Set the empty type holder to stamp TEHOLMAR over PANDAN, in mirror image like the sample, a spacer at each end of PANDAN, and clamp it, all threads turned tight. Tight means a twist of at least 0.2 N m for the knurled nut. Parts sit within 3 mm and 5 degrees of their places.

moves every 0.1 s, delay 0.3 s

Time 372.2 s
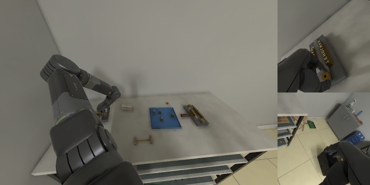C534 R619568193500600500583500556096t515488623i521606624m504606625r487607622l472604602e585572123 L432634382500600500598500482010t514471624i515439626m507455563r490457556l478458550e424529338 E556532

L501500501500545500500t502482494i503516494
L501500501500533500500
L501500500501522500500
L501500501501511500500
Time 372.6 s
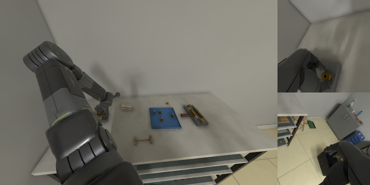C534 R619568193500600500583500556096t515488623i521606624m504606625r487607622l472604602e585572123 L432634382500600499570500428010t515471624i516438626m507455563r490457556l478458550e425519332 E556532

hold
hold
L500498501500498500500t500487496i501513496
L500497500500495500500t500496499i500504499
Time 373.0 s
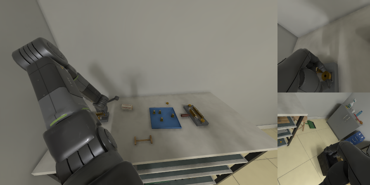C534 R619568193500600500583500556096t515488623i521606624m504606625r487607622l472604602e586572123 L432634381499600500553500415009t516470624i516438625m507455563r490457556l478458550e424518330 E556532

L500496500500486500500t500501500i500499500
L500495500500474500500t500501500
L501495501500459500500t500501500i500498500e504510511
L501496500500448500500t500501500i500498500e501519515
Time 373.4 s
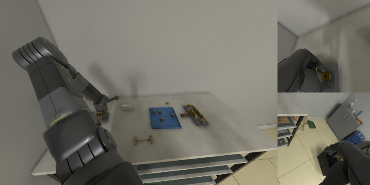C534 R619568193500600500583500556096t515488623i521606624m504606625r487607622l472604602e586572122 L432634381500600500564500423012t515472624i516436626m507455563r490457556l478458550e424518330 E556532

L502498499500441500500t501503500i500496500
L502499500500440500500t500502500i500496500m500501502r500501502l500501501
L502501500499439500500m500502506r500503503l500501503
L501500500499439500500m500502507r500503504l501502506
